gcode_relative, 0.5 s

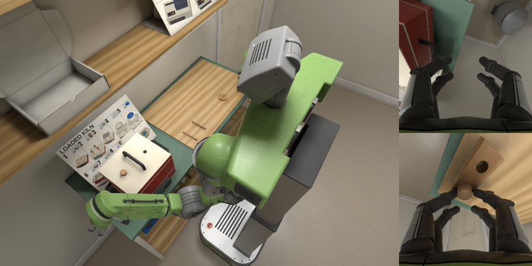R 393 -646 61, 20 -28 -94, 82 58 0, 28, tips 18 -22 147, 18 23 147, -18 19 147, -18 -20 147. L 390 496 210, 36 11 -93, -30 95 0, 49, tips 19 33 147, 18 -33 146, -18 -32 146, -18 33 147. Base. Camera -68 457 1116, 35 -45 -82, -81 -58 -3

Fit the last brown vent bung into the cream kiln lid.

T1 G91 G1 X0.0 Y-0.3 Z3.0 A0.0 B0.0 C0.0 S6.4
T1 M100 (thumb) 0.0 9.0 -2.9
T1 M100 (index) 0.0 -13.1 -4.3
T1 M100 (middle) 0.0 -10.0 -4.8
T1 M100 (ring) 0.0 10.0 -4.1
T2 G91 G1 X0.0 Y0.0 Z0.0 A0.0 B0.0 C0.0 S49.8
